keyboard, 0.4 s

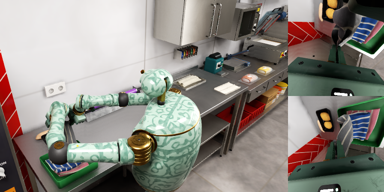R -402 817 1148, -48 83 27, 57 53 -63, 8. L -489 816 1071, -43 85 32, 57 53 -63, 4. Base. Camera 1105, 1 48 88, 100 -3 0

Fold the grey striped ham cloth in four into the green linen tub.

R> d17 f21 s19 k2 l3 x4 L> d18 f21 s19 k3 l3 z2
